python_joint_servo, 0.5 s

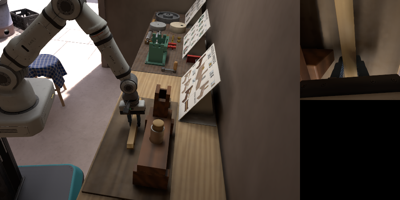R joints 6 39 113 -2 20 96, 575 -60 39, 14 -3 -99, -97 18 -14, 28. Torso joints 512. Base. Camera 508 -912 812, 12 80 -59, 99 -10 7
arm.servo_j([0.111, 0.677, 1.980, -0.034, 0.342, 1.670])
arm.gripper.move(0.028)
torso.move(0.512)
base.move(0.000, 0.000, 0.000)

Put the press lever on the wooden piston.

arm.servo_j([0.122, 0.425, 2.128, -0.022, 0.467, 1.181])
arm.gripper.move(0.000)
